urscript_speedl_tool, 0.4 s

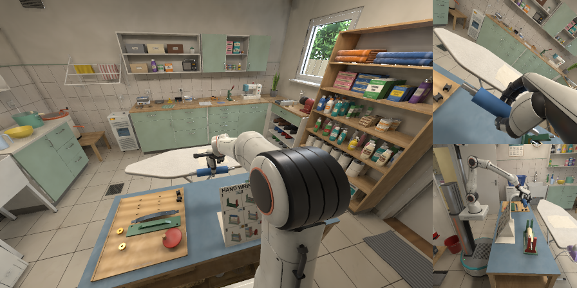R -23 580 641, -1 100 0, -18 0 98, 38, tips 22 38 177, 34 96 178, 9 97 178, -14 61 79, -31 60 72. Base. Camera 816, 0 53 85, 100 0 0

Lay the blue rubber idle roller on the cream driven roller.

speedl(in_tool([-0.271, 0.019, -0.024, 0.01, 0.00, 0.02]), a=5)
rq_move(212)
set_thumb([0.000, 0.000, 0.000])
set_index([0.000, 0.000, 0.000])
set_middle([0.000, 0.000, 0.000])
set_ring([0.000, 0.000, 0.000])
set_little([0.000, 0.000, 0.000])
set_base([0.000, 0.000, 0.000])
